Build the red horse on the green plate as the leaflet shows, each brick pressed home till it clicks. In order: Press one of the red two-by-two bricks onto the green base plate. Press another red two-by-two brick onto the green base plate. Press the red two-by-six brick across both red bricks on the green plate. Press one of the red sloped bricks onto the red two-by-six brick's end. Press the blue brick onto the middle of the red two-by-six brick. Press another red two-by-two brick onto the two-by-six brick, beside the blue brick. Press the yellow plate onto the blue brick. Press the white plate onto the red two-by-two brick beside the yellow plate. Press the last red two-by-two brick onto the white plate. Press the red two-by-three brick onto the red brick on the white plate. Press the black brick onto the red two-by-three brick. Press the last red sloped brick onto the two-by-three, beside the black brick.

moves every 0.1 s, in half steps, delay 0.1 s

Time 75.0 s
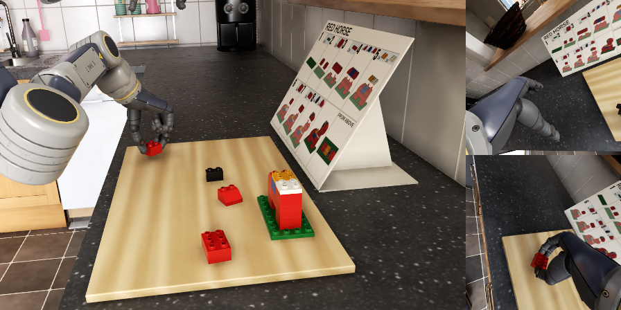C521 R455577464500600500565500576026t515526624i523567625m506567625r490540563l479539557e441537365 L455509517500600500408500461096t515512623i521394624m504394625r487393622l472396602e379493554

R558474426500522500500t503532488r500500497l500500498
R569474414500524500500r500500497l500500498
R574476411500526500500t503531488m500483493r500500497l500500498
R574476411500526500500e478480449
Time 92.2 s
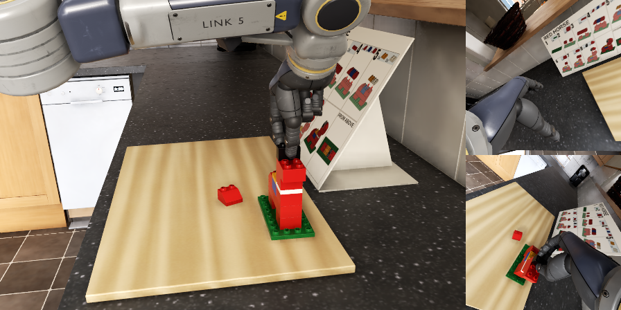C521 R517554392503600502488498599009t515534624i523559625m507559625r490542556l478541551e448509354 L455509516500600500408500461096t515512623i521394624m504394625r487393622l472396602e379493554

hold
hold
R498508500t502519493i499491497m499491496
R498500500t500503499i500498499m500498499
R498498500t500499500i500501500m500501500
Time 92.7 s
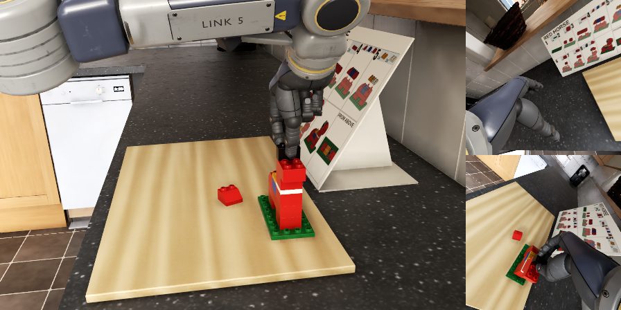C521 R517554392502600502488499599010t515534624i524559625m507559625r490542556l478541551e449509354 L455509516500600500408500461096t515512623i521394624m504394625r487393622l472396602e379493554

Rt500498500i499503500m500502500
Rt500497500i499504500m500503500
Ri500503500m500503500
R496498501i500501500
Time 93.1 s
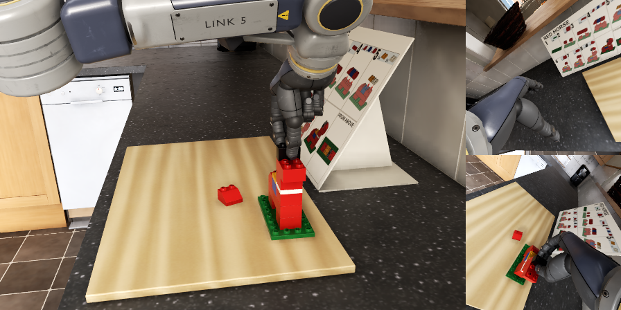C521 R517554392502600501487499599017t515531624i523563625m507562625r490542556l478541551e448509354 L455509516500600500408500461096t515512623i521394624m504394625r487393622l472396602e379493554

R496496501t500496500i500503500m500505500r500500503l500500502
R496484501t500488500i500511500m500512500r500499504l500499503
R495472503500504500500i501511500m499511500r500497504l501498506
R487468511500516500500t500493500r500499505
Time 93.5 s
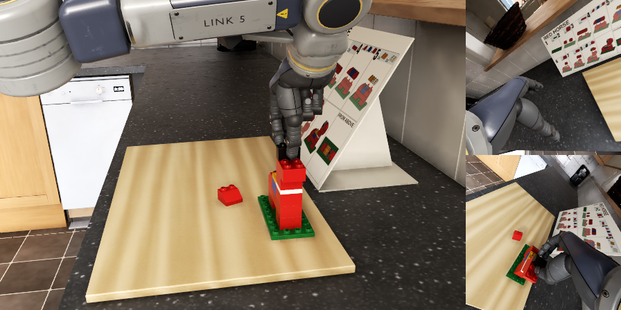C521 R517552392502600501488499599033t515523624i523571625m507571625r490541559l478541553e448508353 L455509516500600500408500461096t515512623i521394624m504394625r487393622l472396602e379493554

R476474521500532500500r500500504l500500503e471510458
R464496530500548502500r500501503l500500502
R457520539500560502500r500500502l500500502
R454542542501566502500r500500502
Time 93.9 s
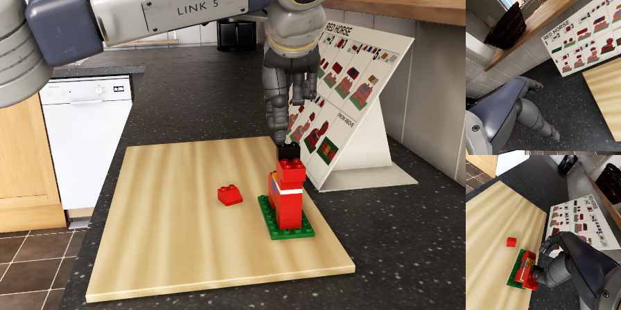C521 R512549397501600500517500599042t515518624i524575625m506575625r490541564l478540558e438514342 L455509516500600500408500461096t515512623i521394624m504394625r487393622l472396602e379493554

R454558544502568500500e445546465
R453564546500568500500
R453564546501568502500
R456558543501562502500
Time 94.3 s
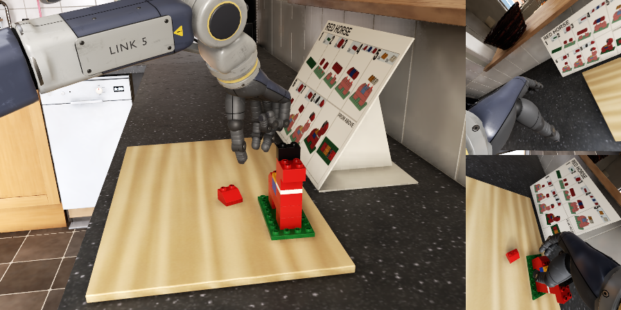C521 R502562407501600499564500577042t515518624i524575625m506575625r490541566l478539559e427524336 L455509516500600500408500461096t515512623i521394624m504394625r487393622l472396602e379493554

R462552536500554500500
R475536527500540500500
R486520515500524500500
R493508504500510500500
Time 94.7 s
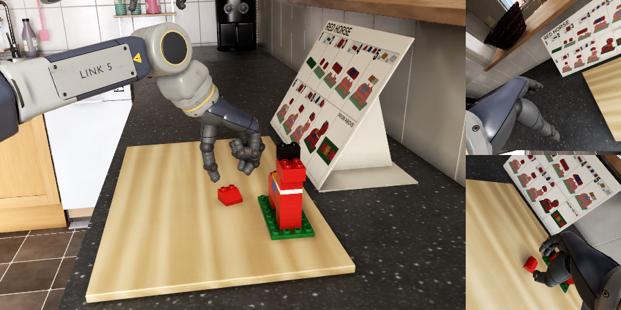C521 R495572414500600500587500550042t515518624i524575625m506575625r490541566l478539559e425531339 L455509516500600500408500461096t515512623i521394624m504394625r487393622l472396602e379493554

hold
hold
hold
hold
hold
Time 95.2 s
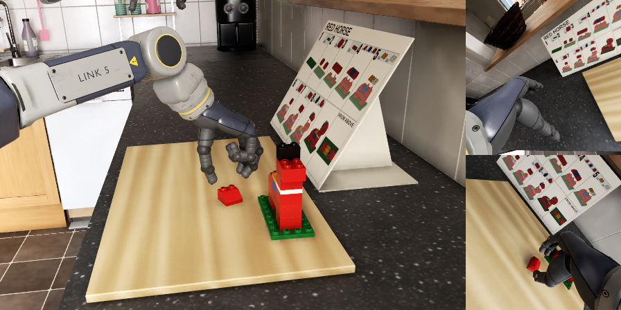C521 R495573414500600500588500548042t515518624i524575625m506575625r490541566l478539559e425531339 L455509516500600500408500461096t515512623i521394624m504394625r487393622l472396602e379493554

R500498498
hold
hold
hold
R498510501
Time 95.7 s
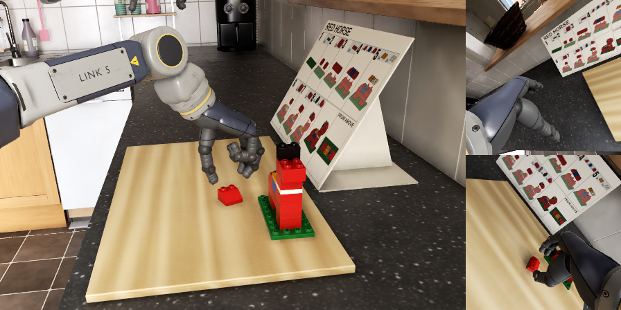C521 R495573414500600500588500548042t515518624i524575625m506575625r490541566l478539559e425531339 L455509516500600500408500461096t515512623i521394624m504394625r487393622l472396602e379493554

R498524501e499506504
R498532500e497508503
R498532500500502500500t500504500i500497500m500496500
R496524499t500505500i500496500
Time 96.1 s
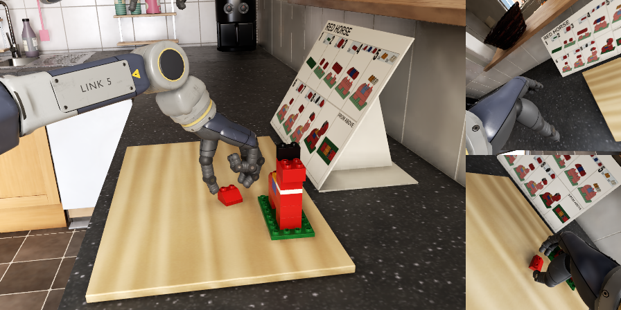C521 R495579414500600500588500547040t515519624i524574625m506574625r490541566l478539559e424533339 L455509516500600500408500461096t515512623i521394624m504394625r487393622l472396602e379493554

R498516500t500505500i500496500m500496500
R498508500t500504500i500496500m500496500
Rt500504500i500496500m500496500
Rt500504500i500496500m500496500
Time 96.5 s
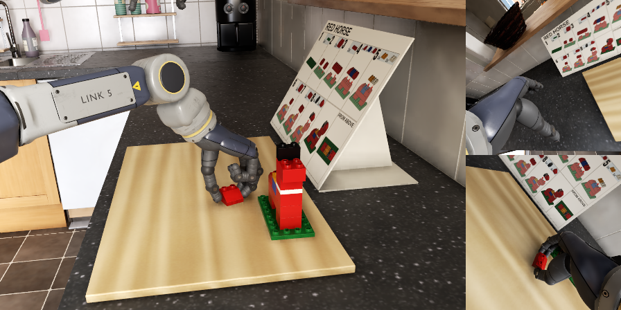C521 R495582414500600500588500547030t515524624i524569625m506569625r490541566l478539559e423535340 L455509516500600500408500461096t515512623i521394624m504394625r487393622l472396602e379493554

R498496501t500499500i500499500m500501500
R498482500t500512497i499495499m500495498r500500499
R503462495500502500500t502525492i498490497m500489496r500500497l500500498
R516434479500508500500t503534487i498485495m499484494l501500497
